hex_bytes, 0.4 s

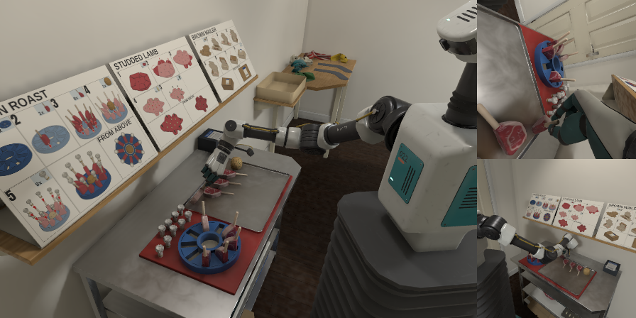R -100 766 1009, -54 84 3, -5 0 -100, 0, tips 15 35 124, 17 56 126, 7 44 67, -10 41 59, -22 41 54. Base. Camera 884, 2 54 84, 100 -3 0

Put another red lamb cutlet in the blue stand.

5C27FF63A6648828EEFFF800800800800800800800800800800800800800800800800800800
